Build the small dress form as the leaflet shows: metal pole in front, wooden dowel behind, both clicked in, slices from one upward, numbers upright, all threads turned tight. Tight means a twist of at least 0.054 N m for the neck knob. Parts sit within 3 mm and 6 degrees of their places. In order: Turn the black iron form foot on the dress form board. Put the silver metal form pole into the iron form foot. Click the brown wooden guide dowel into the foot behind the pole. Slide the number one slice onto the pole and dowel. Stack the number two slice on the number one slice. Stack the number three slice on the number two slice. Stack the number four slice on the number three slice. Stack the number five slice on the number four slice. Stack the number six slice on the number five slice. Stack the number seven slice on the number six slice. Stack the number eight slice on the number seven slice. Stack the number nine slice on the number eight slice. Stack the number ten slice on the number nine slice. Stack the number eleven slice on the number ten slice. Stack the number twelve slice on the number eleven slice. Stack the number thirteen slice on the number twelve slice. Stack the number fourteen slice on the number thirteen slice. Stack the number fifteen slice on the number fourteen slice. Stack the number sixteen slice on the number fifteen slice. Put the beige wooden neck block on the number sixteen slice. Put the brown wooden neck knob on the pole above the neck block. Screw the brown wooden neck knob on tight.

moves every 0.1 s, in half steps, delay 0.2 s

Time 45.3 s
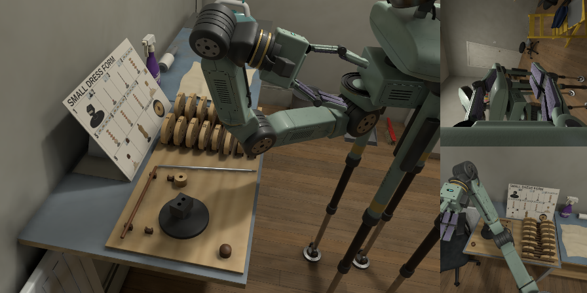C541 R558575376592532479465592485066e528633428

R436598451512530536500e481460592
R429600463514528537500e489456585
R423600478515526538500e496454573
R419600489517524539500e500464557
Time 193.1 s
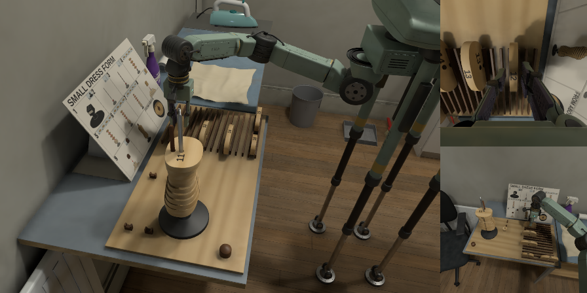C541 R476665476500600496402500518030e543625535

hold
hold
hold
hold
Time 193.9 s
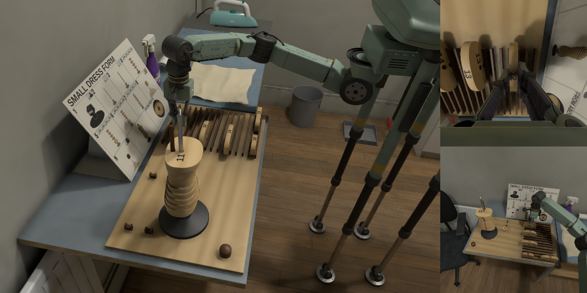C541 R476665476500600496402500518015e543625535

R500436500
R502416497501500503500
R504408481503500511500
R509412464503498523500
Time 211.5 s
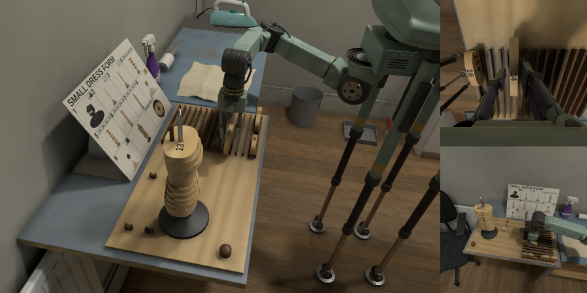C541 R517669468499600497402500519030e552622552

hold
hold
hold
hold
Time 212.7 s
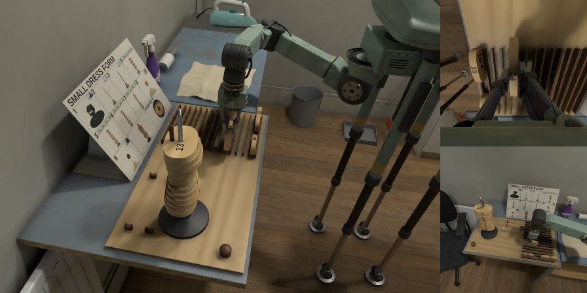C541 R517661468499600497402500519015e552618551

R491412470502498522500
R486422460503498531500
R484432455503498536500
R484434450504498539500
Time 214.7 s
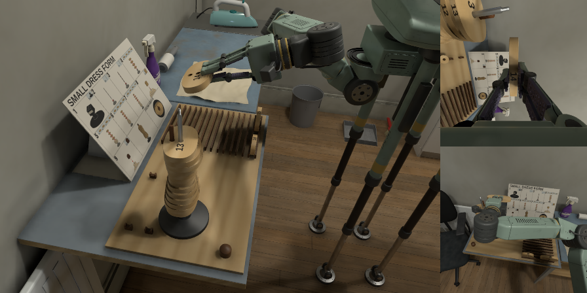C541 R500587415404528508472404505015e552595497

R475506422506500535500
R480518429504498525500
R484526443503498515500
R487528458
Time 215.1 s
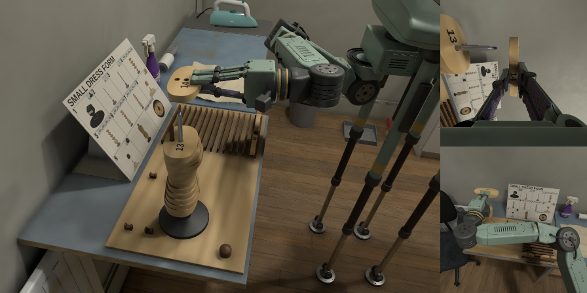C541 R495587398400504509496400501015e553598482

R490522472501498503500
R494514485
R497506496
hold
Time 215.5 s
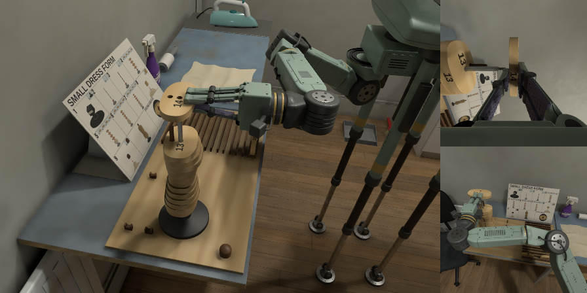C541 R493592392400500508500400500015e554601476

hold
R500508500499500497500
R500518500
R498526499
R498530499
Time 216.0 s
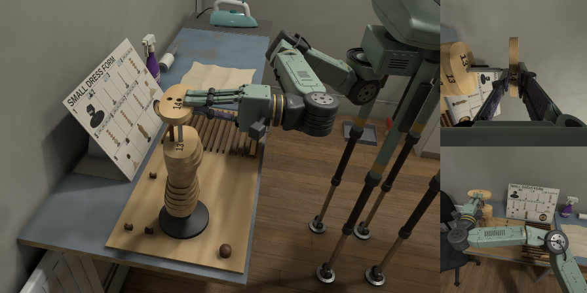C541 R493593392400501508499400501015e553602477

R500536500501500498500
R500542500
R500544500
R500542500
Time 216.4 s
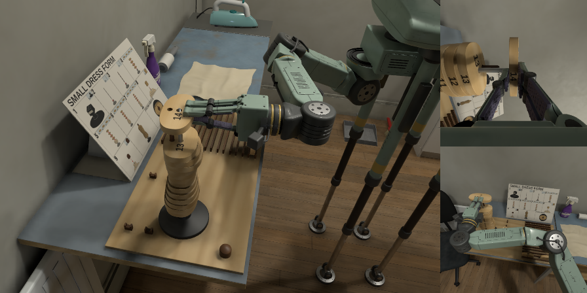C541 R493601391400502508498400500015e551605477

R499536502
R500528500500500500510
R500516500500500500505
hold
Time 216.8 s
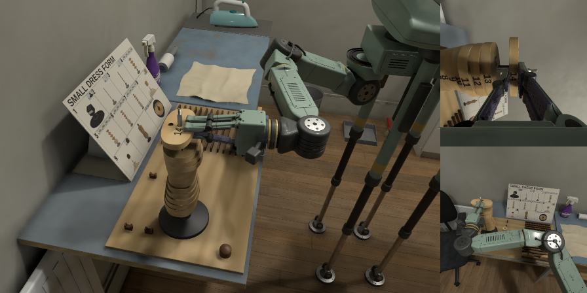C541 R493609392400502508498400500015e550608477

hold
hold
hold
R514500499
R533500498
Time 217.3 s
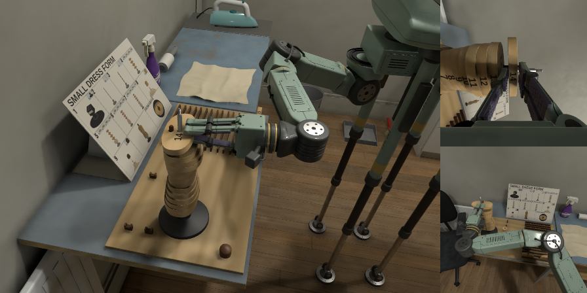C541 R493611391400502508498400500020e550608477

R550498496
R557498500498502499510
R549504523499502490500
R535510552497500480500e485498544
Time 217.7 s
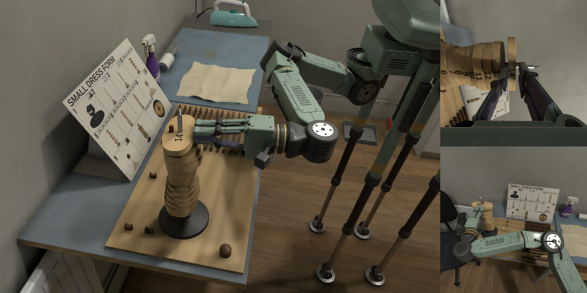C541 R501610391400502508498400500020e551607476

R522514581495500472500e474504572
R514520595494500465500
R511522600494502462500
R509526599494502462500e489496594
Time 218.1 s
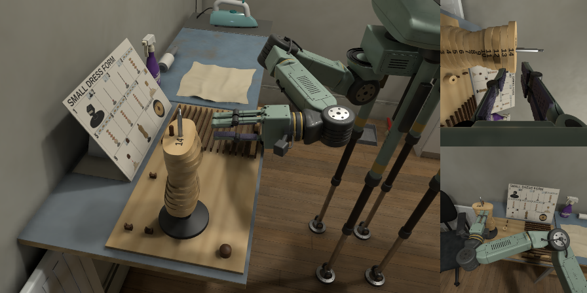C541 R508613404402518507482402503030e546607490

R509528594495502463500e494496593
R512528594495502463500e499500593
R513532592494502462500e505498594
R516534591494502462500e515492597
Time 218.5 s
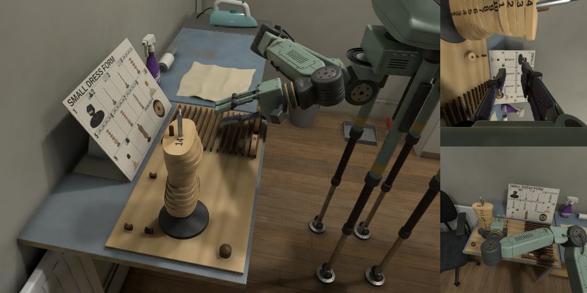C541 R511619425411545506456411507030e545607511

R521536590495502463500e522490599
R525536592496502461500e524498596
R526538590495502460500e528504593
R529540587495502460500e530512590
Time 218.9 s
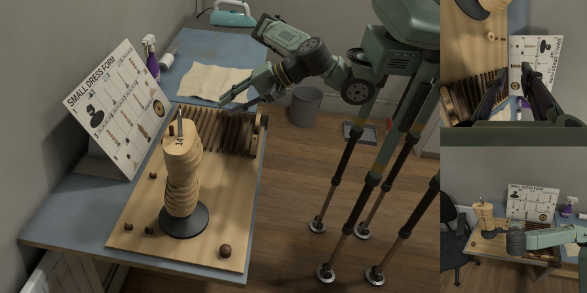C541 R515626445426567504433426511030e549606532

R534542587496502461500e537512589
R536542587496502461500e542514585
R542542585496504461500e547514584
R545544587495504460500e553516582
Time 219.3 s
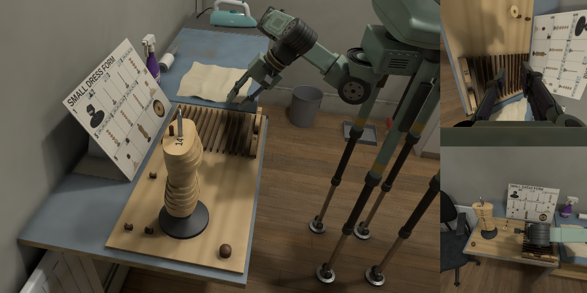C541 R522635464448585502416448514030e557609552

R549544585496502461500e558516580
R551546581495502463500e560518572
R555548578495502463500e557528566
R554548576497502464500e563518560
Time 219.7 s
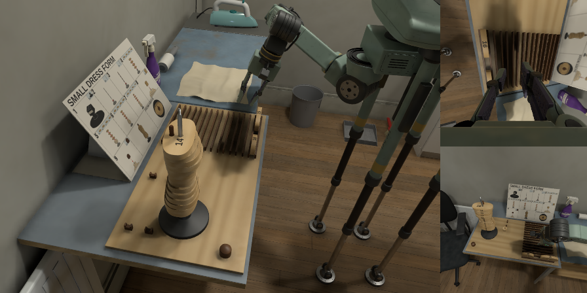C541 R532645483473596500405474517030e569613570

R545558564499502470500e555518549
R530564544498502478500e532536536
R517568523
R505560507500500496500
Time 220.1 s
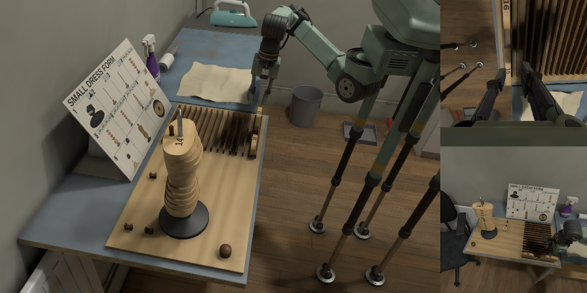C541 R543657498496600497402497519030e580619581

R502548501
R500534500
R500516500
R500504500
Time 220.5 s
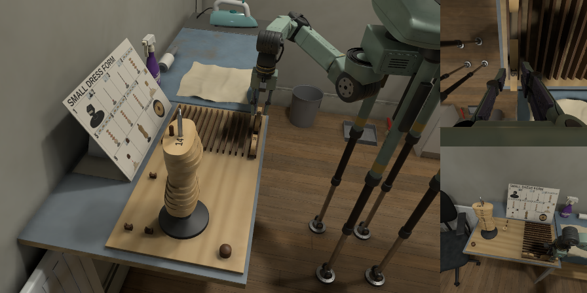C541 R544669499500600497402500519030e581625582

R500500500
hold
R500500500500500500470
hold
hold
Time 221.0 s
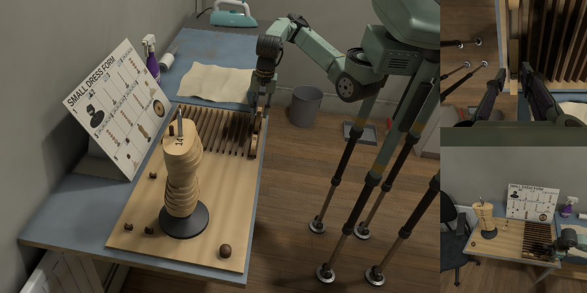C541 R544670499500600497402500519029e581625583

hold
hold
hold
hold
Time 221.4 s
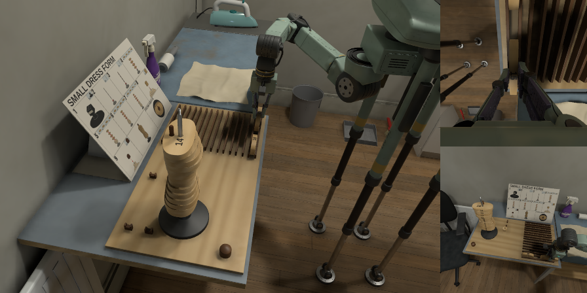C541 R544670499500600497402500519015e581625583

hold
R500498500
R500484500
R500464500
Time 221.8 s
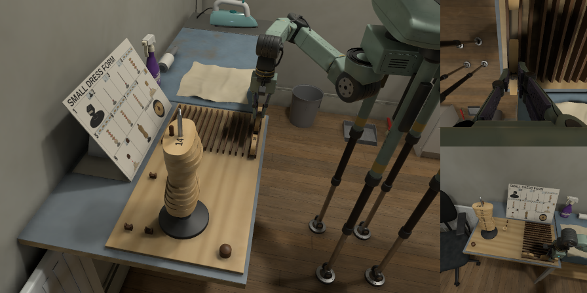C541 R544670499500600497402500519015e581625583

R500440500
R497420496501500503500
R492412482501500510500
R485416462502500517500
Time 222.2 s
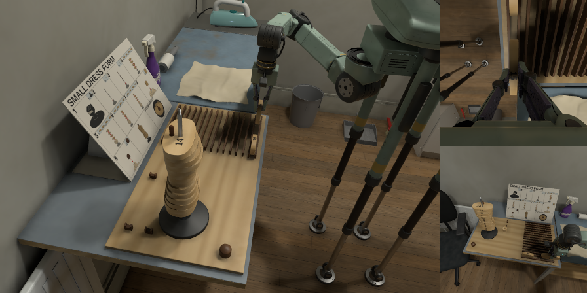C541 R544658499499600497402499519015e581619581

R475426442503498527500
R467438431502498533500
R464442425503498536500
R466444426503498536500e465458439
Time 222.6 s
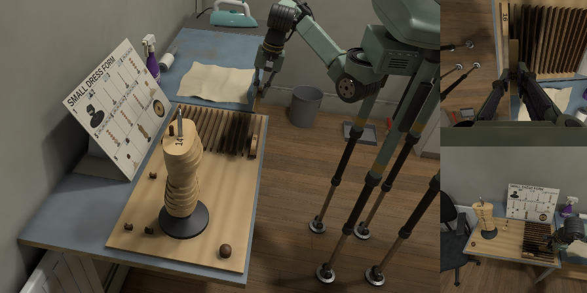C541 R539641488480598499404481518015e576605572

R466442426504498539500e458470435
R465446428503498536500e456478435
R464442425505498537500e460474428
R466442426504498539500e462478424
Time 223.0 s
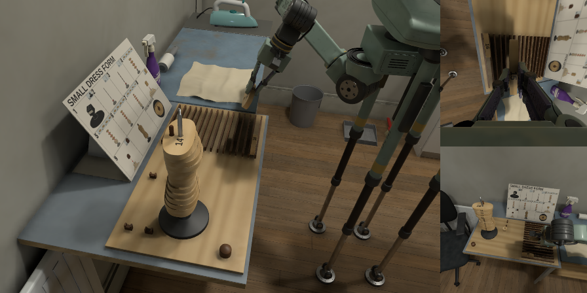C541 R531629472455589502412455516015e568597557

R467442427504498539500e468480425
R467442427505498537500e472482423
R466442426505498537500e477482421
R466444426505500537500e481482423
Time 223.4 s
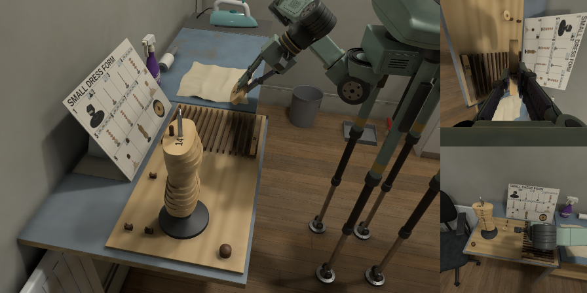C541 R524615455432573504428432512015e561592540

R466442426505500537500e478490419
R465444423506498538500e477500418
R463448422506498538500e480506420
R462450420506498538500e484508418
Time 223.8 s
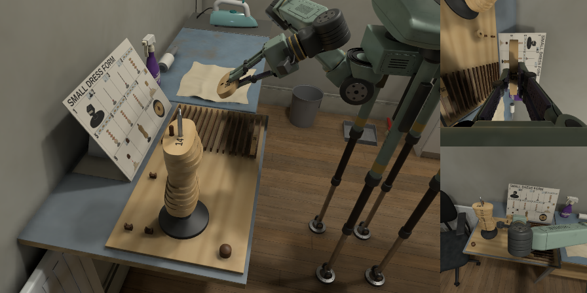C541 R516603439415552507448415509015e556590522

R461454419506498538500e489508421
R457460417505500537500e494508421
R453466412506500535500e499510419
R453474412507498533500e494524421
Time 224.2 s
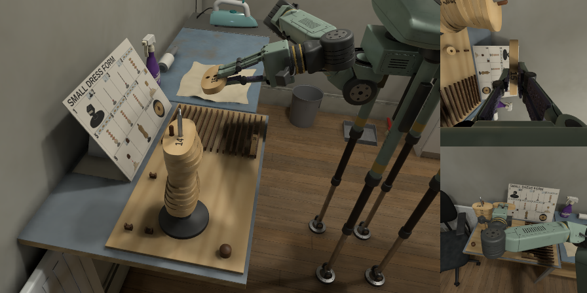C541 R507592420404527509473404505015e554591503

R452484414506498531500e491536422
R453498419504498525500e497532427
R462510433504498518500
R470516447503498511500
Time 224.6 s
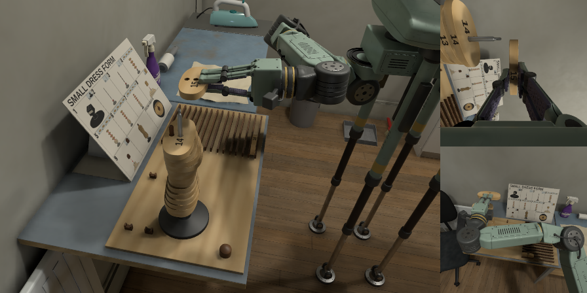C541 R497588402401505510495400502015e553597485

R477520462
R485520473
R492514486
hold
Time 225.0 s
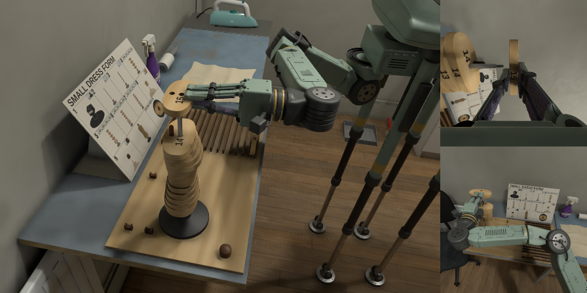C541 R493591392400500509500400500015e554600476

hold
R500502500
hold
R500500500499500502500
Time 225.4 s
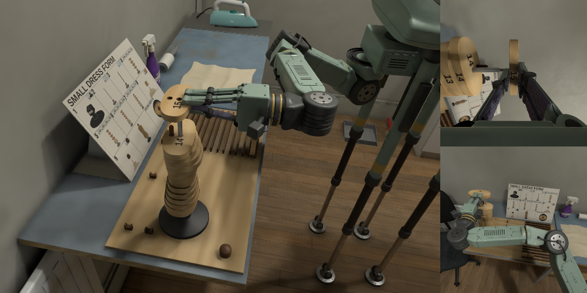C541 R492592392400501509499400500015e554601476

R500506500
R498516499501498498500
R497524501
R497530501
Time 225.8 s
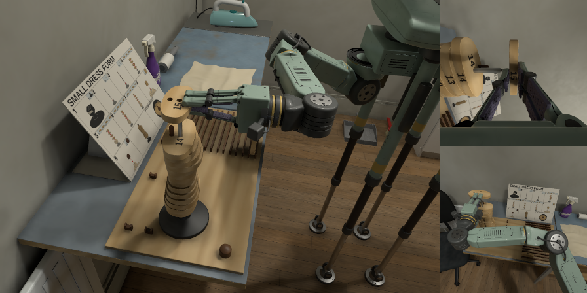C541 R492594392400500508500400500015e553602476

R500538500498500499500
R500542500
R499540502
R499536502
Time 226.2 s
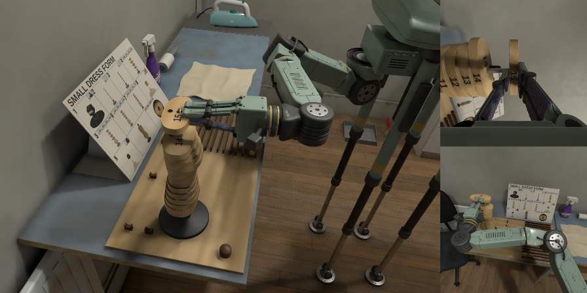C541 R492602392400501508499400501015e551605477

R500524500500500500510
R501510498500500500505
hold
hold
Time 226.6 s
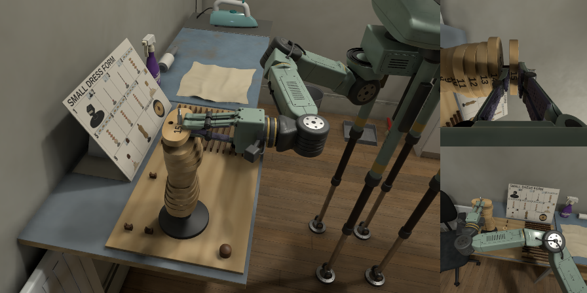C541 R492607392400501508499400501020e550607477

hold
hold
R514500499
R533500498
R550498496
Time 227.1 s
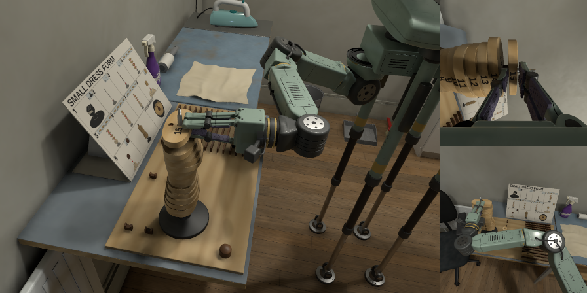C541 R493607392400501508499400501020e550607477

R557500500501500498510
R549508523502502492500
R536518550502504485500
R519528577502506476500e479504559
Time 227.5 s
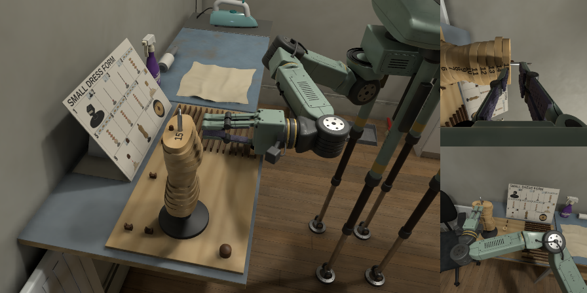C541 R505608394400505508495400500030e551604478

R507536595501506469500e472512576
R493544599502506464500
R487550598503506463500
R481552588501506462500e485514576
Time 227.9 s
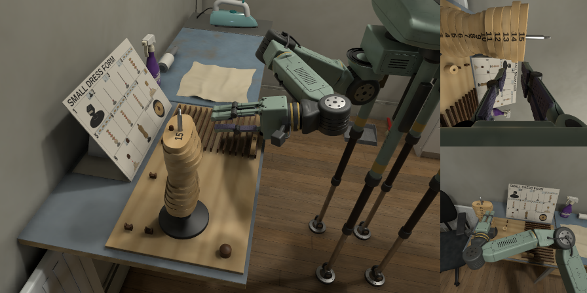C541 R507615412404524511475403500030e546606493

R479554580501508462500e493506570
R481556572499506461500
R485556565498506462500e495516559
R488554562496506461500e502506558
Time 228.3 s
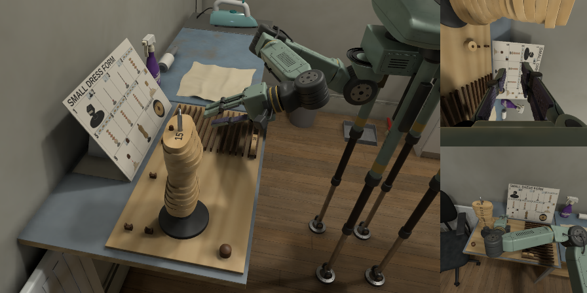C541 R503627429415550514449414501030e543610509

R497550555495504463500e506500556
R508548552494504462500e507500554
R516546550494504462500e503512548
R524544548494504462500e508506548
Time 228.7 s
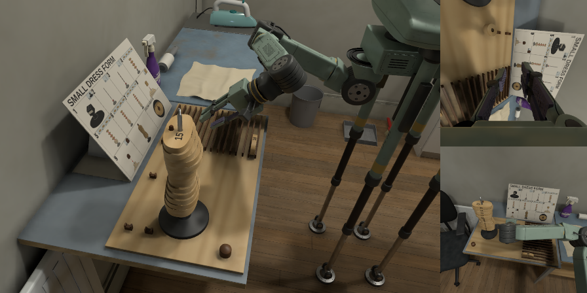C541 R502638442433573515427431506030e544610522

R530540544493504464500e512500548
R541534541493504464500e517494548
R551532540491504463500e514504549
R561528538488504464500e510520549
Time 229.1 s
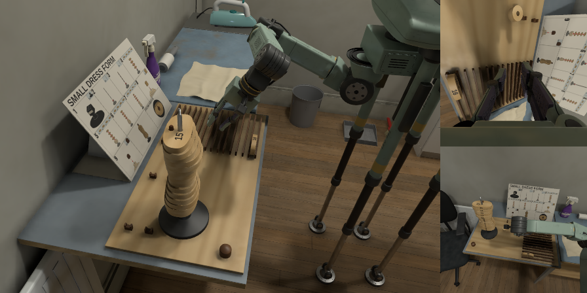C541 R510647452456589511411455511030e547611533

R568526538488504464500e515514552
R579522535488504464500e521506553
R584522531488504464500e519516552
R576534524490504469500e510536544
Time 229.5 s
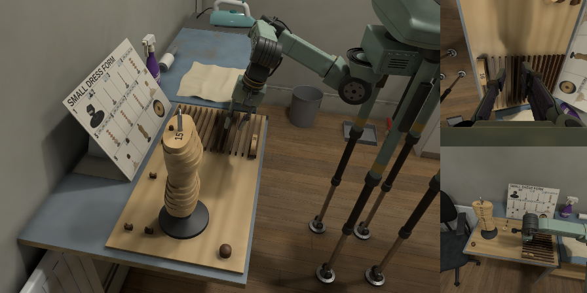C541 R525653460481598504403481517030e551613545

R561548518491502475500e513528539
R534558510e514506528
R511558504498500495500e507506513
R500548500e499516506
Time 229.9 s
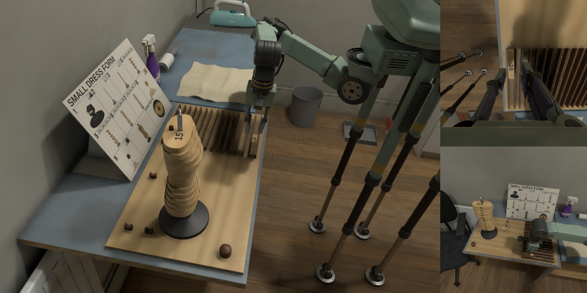C541 R538663464498600498402499519030e554618553

R498536499e496518503
R500518500
hold
hold
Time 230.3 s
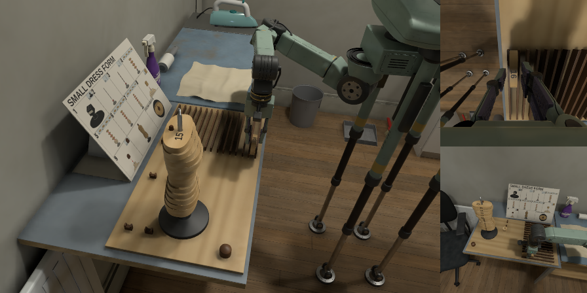C541 R538671464499600497402500519030e553621554

R500500500500500500470
hold
hold
hold
hold
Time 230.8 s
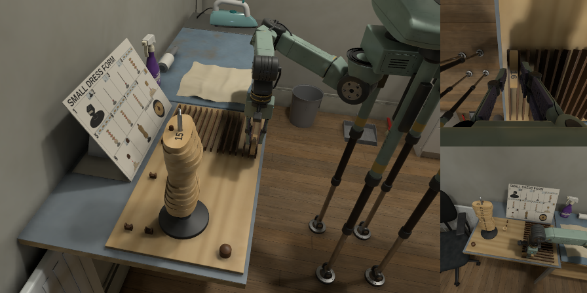C541 R538671464499600497402500519020e553621554

hold
hold
hold
R500498500
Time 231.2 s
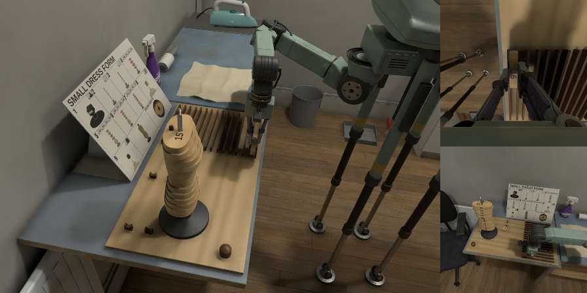C541 R538671464499600497402500519015e553621554

R500484500
R500464500
R500436500
R499416497501500503500
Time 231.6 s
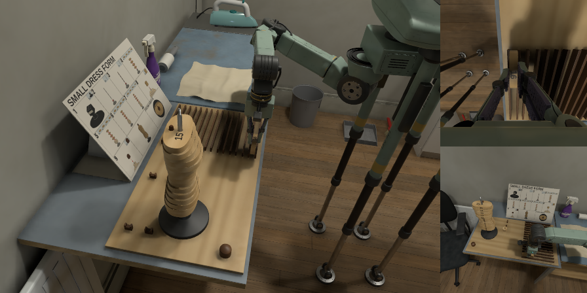C541 R538668464499600497402500519015e554619554

R492410486501500510500
R483414472503500520500
R477424460504498530500
R472436455505498537500
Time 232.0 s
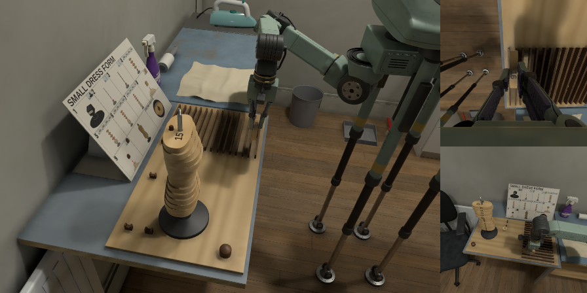C541 R536650462494600498402494519015e555608549

R470440451504498539500e502456451
R469440453502498538500e490480449
R471440454504498539500e494476449
R473440453504498539500e497474448
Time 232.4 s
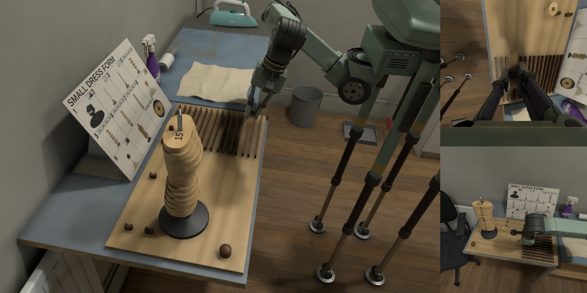C541 R529634451464593501408465517015e555598538

R472438452504498539500e494478444
R471438454504498539500e500476447
R471440454506498538500e500482447
R472438452505498540500e500486443
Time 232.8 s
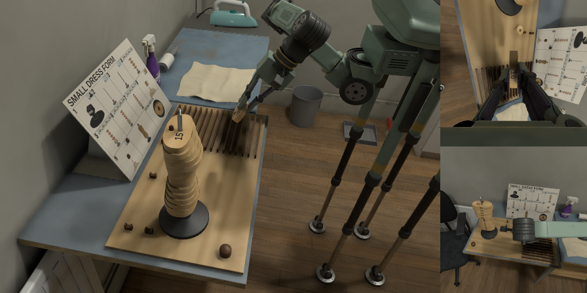C541 R524622442442582503419443514015e555593526

R470440451505500540500e501488445
R471440449505500540500e497492443
R469442449506498538500e495500442
R467446448505498537500e496504445
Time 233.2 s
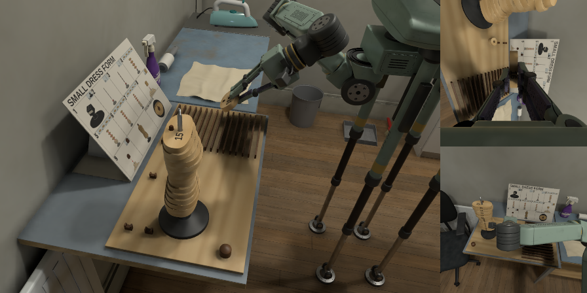C541 R517608431421562506439421511015e554590513

R464448446505498540500e497506443
R463452443506498538500e499506444
R458458435506500538500e502506439
R454466431506500538500e501512436
